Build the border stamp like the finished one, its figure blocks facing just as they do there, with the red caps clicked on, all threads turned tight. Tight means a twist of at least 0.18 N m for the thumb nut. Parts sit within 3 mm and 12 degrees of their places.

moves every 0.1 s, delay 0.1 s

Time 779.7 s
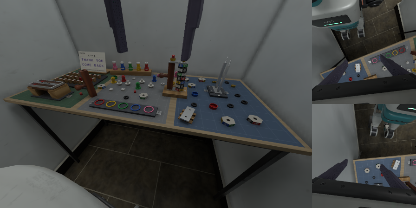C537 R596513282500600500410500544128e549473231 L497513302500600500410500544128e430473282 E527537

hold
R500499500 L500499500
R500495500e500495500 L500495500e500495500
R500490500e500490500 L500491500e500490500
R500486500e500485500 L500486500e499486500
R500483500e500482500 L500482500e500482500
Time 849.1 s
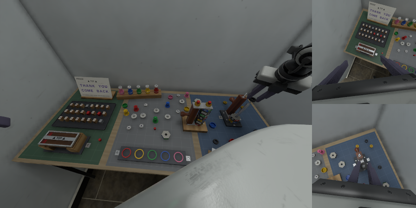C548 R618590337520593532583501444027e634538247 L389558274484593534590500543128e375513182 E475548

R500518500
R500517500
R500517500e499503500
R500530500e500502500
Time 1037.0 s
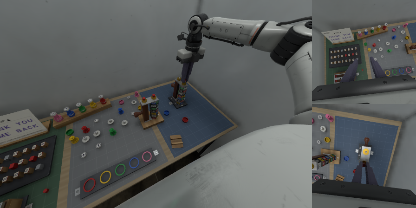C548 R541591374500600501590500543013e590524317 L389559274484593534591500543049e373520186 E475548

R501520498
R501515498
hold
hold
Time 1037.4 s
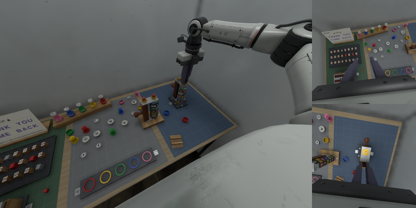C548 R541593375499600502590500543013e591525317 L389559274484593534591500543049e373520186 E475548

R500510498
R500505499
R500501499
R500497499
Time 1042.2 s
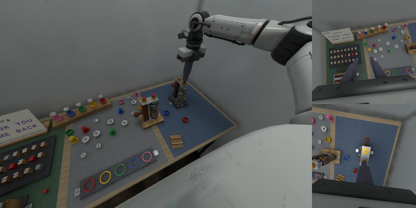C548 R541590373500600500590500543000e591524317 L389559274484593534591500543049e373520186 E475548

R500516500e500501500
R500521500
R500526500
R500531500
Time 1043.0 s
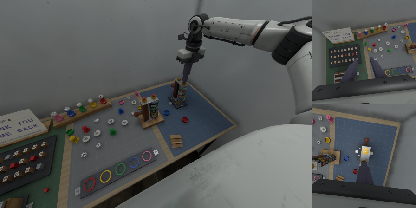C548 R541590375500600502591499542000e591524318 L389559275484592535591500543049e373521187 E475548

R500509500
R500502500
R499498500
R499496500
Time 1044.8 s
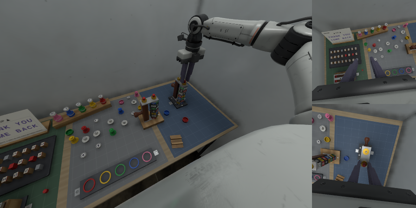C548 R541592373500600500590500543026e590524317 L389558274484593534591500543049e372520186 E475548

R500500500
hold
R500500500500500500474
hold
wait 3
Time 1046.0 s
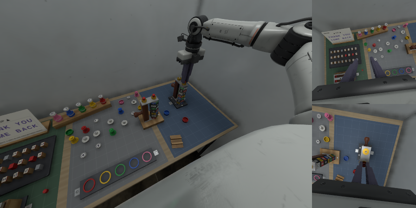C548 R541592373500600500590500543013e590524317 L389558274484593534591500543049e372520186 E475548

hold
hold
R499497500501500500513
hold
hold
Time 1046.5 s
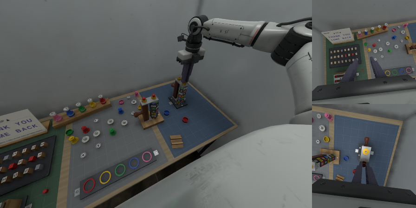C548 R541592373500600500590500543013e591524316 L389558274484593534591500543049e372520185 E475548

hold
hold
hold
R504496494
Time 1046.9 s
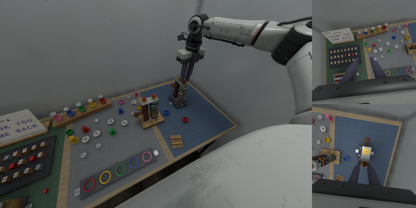C548 R541591374500600501590500543026e591524317 L389559274484593534591500543049e373520186 E475548

R508485484
R495481481500499500500
R468487485499498500500
R448496490499497500500
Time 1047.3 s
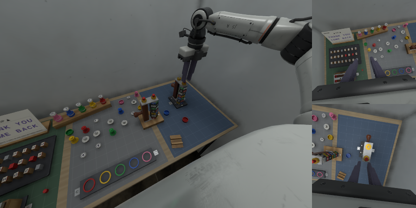C548 R539585368499600501590500544026e594522315 L389558274484593534591500543049e372520186 E475548

R441503494499496500500e460493516
R440507494500495500500
R441509492500495500500
R442511489500495500500
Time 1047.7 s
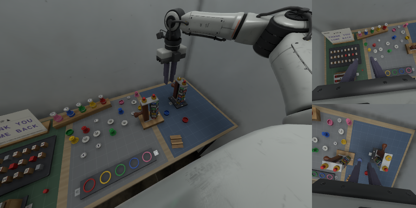C548 R513587364500600500587500550026e578520321 L389559274484593534591500543049e372520186 E475548

R443513485500495500500
R444514481501495501500
R446514476501495501500
R450515472500495501500
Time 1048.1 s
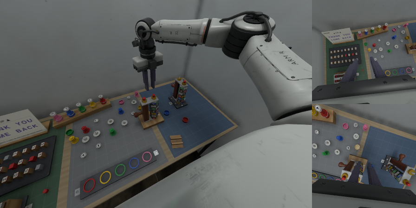C548 R488593356500600500583500556026e558522324 L389559274484593534590500543049e373520186 E475548

R452517468500495501500e465503497
R456518465500495500500
R459519461500496500500
R462521460500497501500
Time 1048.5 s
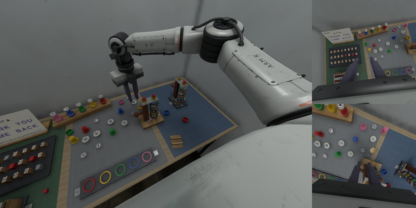C548 R468601342501600500578499562026e541524323 L389559274484593534590500543049e373520186 E475548

R466523460500498501500
R473523467
R482521477500499500500
R491515488
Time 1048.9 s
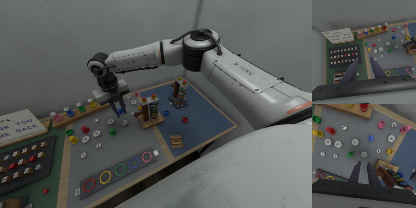C548 R454611326500600500577500564026e528529320 L389559274484593534590500543049e373520186 E475548

R497507496
hold
hold
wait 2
B500500503
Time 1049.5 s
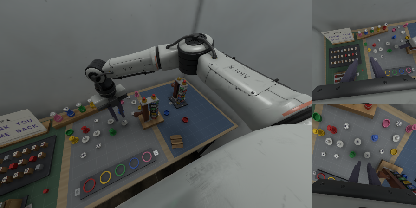C548 R453613324500600500576500565026e526531319 L389559274484593534591500543049e373520186 E475548

B500500510
R500500500 B500500521
L499500499 B500500532
R499500499 B500500543
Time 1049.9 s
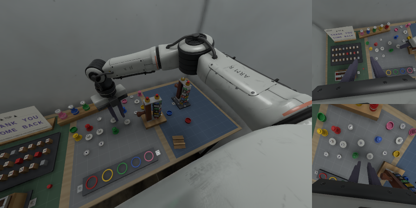C548 R453613324500600500576500565026e527531318 L389559274484593534591500543049e372520187 E475548

B500500552
L500500499 B500500559
B500500565
B500500571
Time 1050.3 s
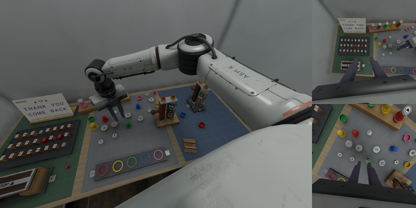C548 R452613323500600500576500565026e528531318 L389559274484593534591500543049e372520189 E475548

R499500500 B500500575
L499500499 B500500577
B500500577
B500500575
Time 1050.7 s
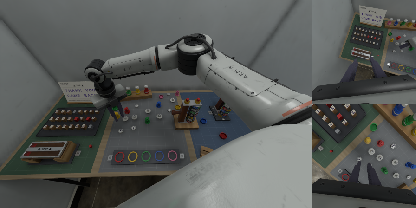C548 R452613323501600500576500565026e529531318 L389559274484593534591500543049e372521189 E475548

B500500572
B500500567
B500500561
L501500501 B500500554
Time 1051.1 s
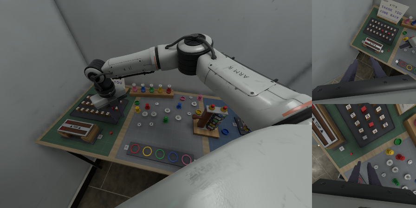C548 R452613323501600500576500565026e528531318 L389559274484593534591500542049e372521188 E475548

R501500500 B500500546
B500500536
B500500525
B500500514
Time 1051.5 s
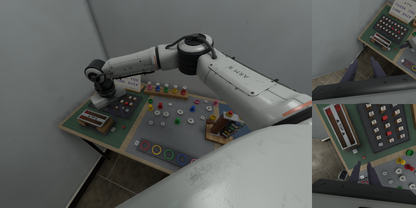C548 R452613323501600500576500565026e527531318 L389559274484593534591500542049e372521187 E475548

R501500501 L501500502
hold
hold
hold
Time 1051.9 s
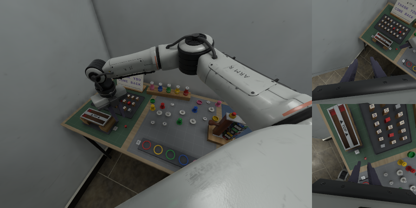C548 R453613324500600500576500564026e526531319 L389559274484593534591500542049e372520185 E475548

hold
R500500500 E500496
E500483
E500469
E500466
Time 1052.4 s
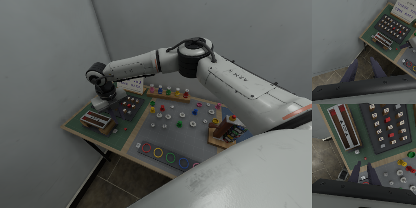C546 R453614323500600500576500565026e526532318 L389560274484593534591500543049e372521185 E475546

hold
hold
hold
hold
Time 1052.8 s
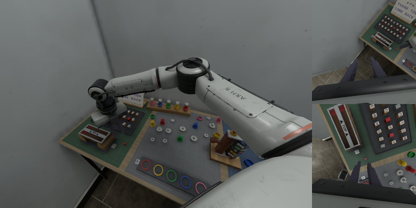C540 R453617322500600500576500565026e526534317 L389562273484593534590500543049e373524184 E475540

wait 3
R501510501
R502522502
R503533502500501500500
R504539503500502500500
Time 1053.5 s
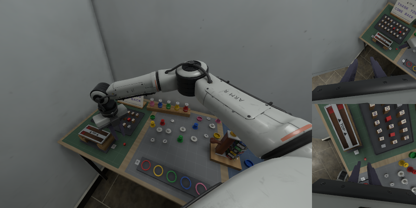C540 R453621323500600500576500565026e526537317 L389562273484593534590500543049e373524184 E475540

R503534502
R501524501
R500513500
hold
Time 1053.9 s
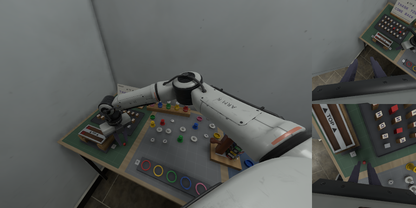C540 R454636323501600500578500563026e525545317 L389562273484593534590500543049e373524184 E475540

hold
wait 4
R501500500
hold
hold
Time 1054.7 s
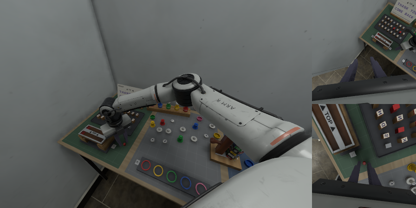C540 R454637323500600500578500563026e525545317 L389562273484593534590500543049e373524184 E475540

hold
R500506500
R501512501500500501500
R501513500
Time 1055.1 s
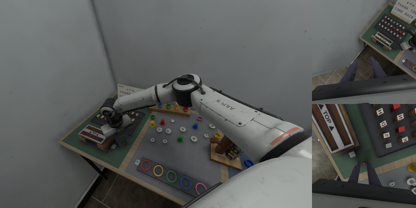C540 R454639323500600500578500563026e525546317 L389562273484593534590500543049e373524184 E475540

R500510500
R499506500
hold
hold
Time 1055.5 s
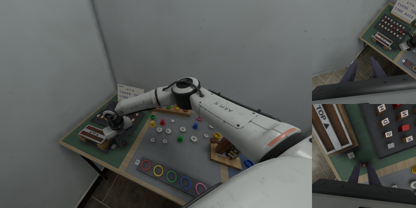C540 R454642324500600500578500563026e525548316 L389562273484593534590500543049e373524184 E475540

hold
R500500500500500500474
hold
hold
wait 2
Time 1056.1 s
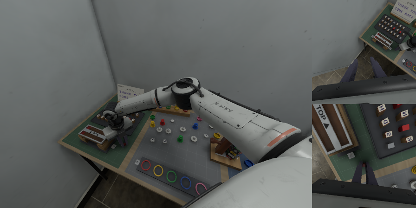C540 R454642324500600500578500563013e525548316 L389562273484593534590500543049e373524184 E475540

hold
R500490500
R500474500
R504457500
R511446499
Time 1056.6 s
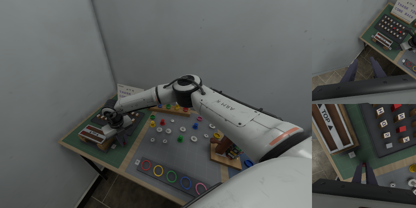C540 R454637324499600500578500563013e526545317 L389562273484593534590500543049e373524184 E475540

R522443498
R533447497
R543454496
R551462495
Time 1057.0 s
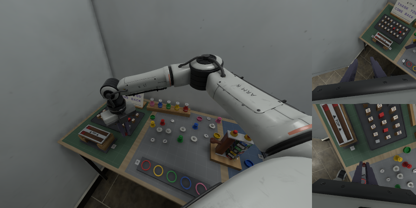C540 R463613323499600501577501563013e538531321 L389562273484593534591500543049e373524184 E475540

R556468495499501499500e554477500
R559473495e557482496
R561477494
R562481494
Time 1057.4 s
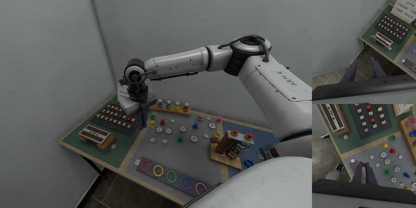C540 R487598321498600501578501563013e563521322 L389562273484593534591500543049e373524184 E475540

R563484494
R563486494
R564488494
R564490495
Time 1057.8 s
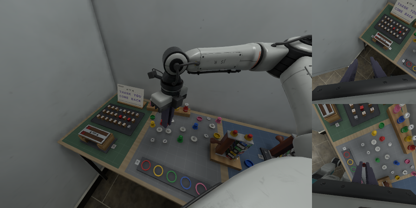C540 R514590318498600501578501563013e591522314 L389562273484593534591500542049e373524184 E475540

R564492495
R565493494
R565494494
R565496494
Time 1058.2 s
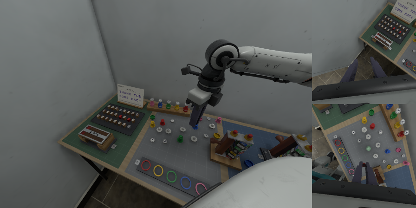C540 R543586316498600501578501563013e615530296 L389562273484593534591500542049e373524184 E475540

R565497494
R566497494e521532451
R566498494e516527451
R565500494e512516451
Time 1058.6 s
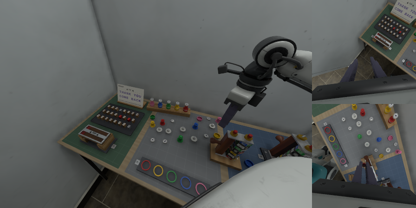C540 R571584314498600501578501563013e629544273 L389562273484593534591500543049e372524184 E475540

R566501494499501498500e510501450
R566501494e507491452
R566501495e504479454
R567502495e502472457
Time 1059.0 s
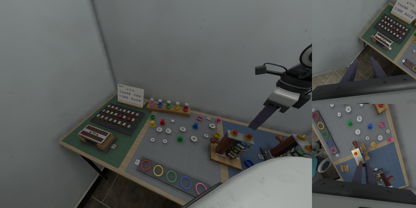C540 R599584311499600500579501562013e634547251 L389562273484593534591500543049e373524184 E475540

R567503494e498468463
R566503494e496467473
R565504495e496475483
R565506495e498489494
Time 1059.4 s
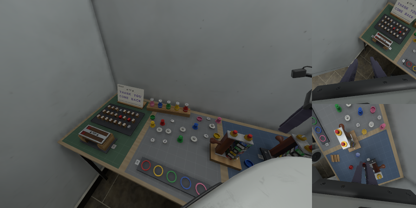C540 R628586309499600500579501562013e634534236 L389562273484593534591500543049e372524184 E475540

R557507496e500498501
R543507497
R526506498
R511503498
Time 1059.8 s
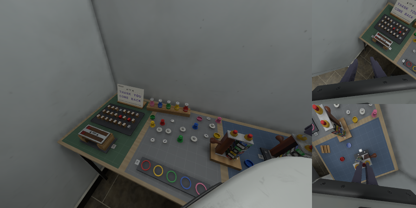C540 R651588307499600500579501562013e633531235 L389562273484593534591500543049e372524184 E475540

hold
R501500500
hold
R500502503
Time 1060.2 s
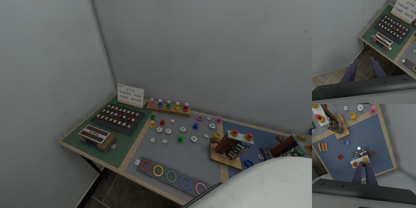C540 R654589307500600500579500562013e633531235 L389562273484593534590500543049e373524184 E475540

R500506506
R500508506
R500508503
R500508501
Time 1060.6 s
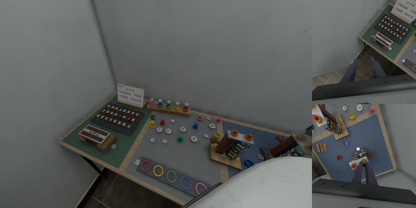C540 R654591308500600500579500562013e633532237 L389562273484593534590500543049e373524184 E475540

R500508500
R500508499
R500507500
R500506500
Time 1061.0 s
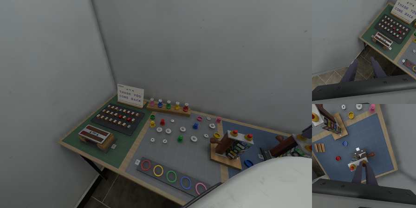C540 R654594309500600500579500562013e634532237 L389562273484593534590500543049e373524184 E475540

R501505500
R501503500
hold
hold
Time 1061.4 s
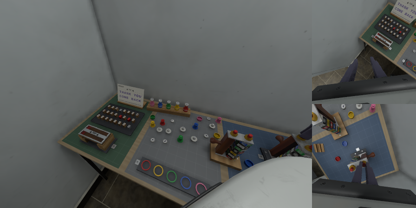C540 R654596309500600500579500562013e634532237 L389562273484593534590500543049e373524184 E475540

R501503500500500501513
hold
R501503500500500500500
hold
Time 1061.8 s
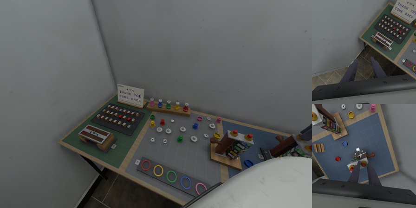C540 R654596309499600500579501562026e634532237 L389562273484593534591500543049e373524184 E475540

R499494500
R499486500
R500486500e500501500
R501493500e500502500
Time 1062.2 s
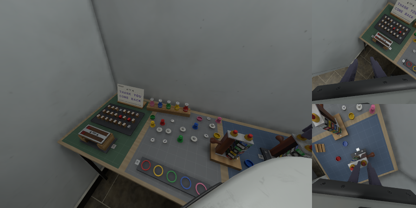C540 R654593309499600500579500562026e634532236 L389562273484593534590500543049e373524184 E475540

hold
R500500500
hold
R500500500500500500474
hold
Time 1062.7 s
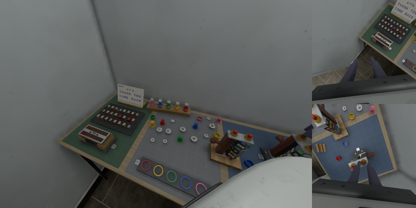C540 R654592309499600500579500562026e634532237 L389562273484593534590500543049e373524184 E475540

hold
hold
hold
hold
R500502500
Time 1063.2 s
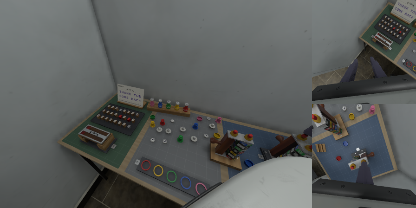C540 R654592309499600500578500562000e634532237 L389562273484593534590500543049e373524184 E475540

R500504500
R500506500
R500508500
R500510500
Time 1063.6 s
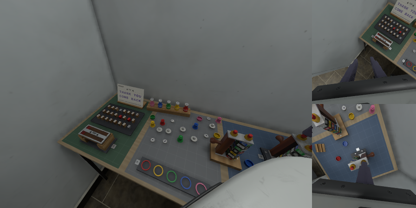C540 R654593309500600501579500562000e634532237 L389562273484593534590500543049e373524184 E475540

R500514500
R500519500
R500522500
R500524500
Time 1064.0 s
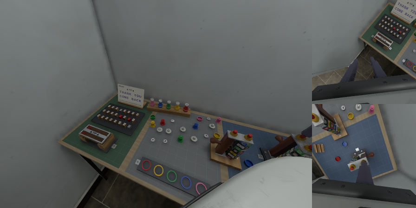C540 R655594310500600502579498562000e635533237 L389563273484593534590499543049e374524185 E475540

hold
R500521500
R499515500
R499509500
R499503500
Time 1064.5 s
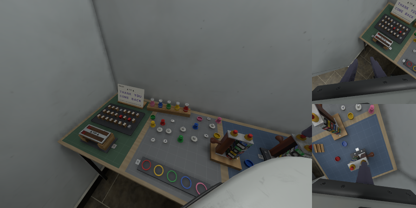C540 R655593309501600502579499562000e634532237 L389563273484593534590499543049e373524185 E475540

R499499500
R499497500e500502499
R500496500
R500497500
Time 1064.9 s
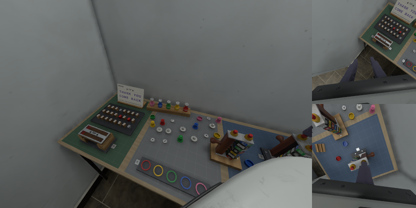C540 R654593309500600500579500562000e633532236 L389562273484593534590500543049e372524184 E475540

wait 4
R500501500
hold
hold
hold
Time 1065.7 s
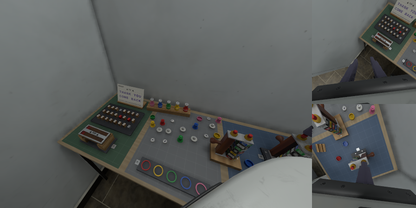C540 R654592309499600500578500562000e634532237 L389562273484593534590500543049e373524184 E475540

R500501499500500500526
hold
R500500500
hold
hold
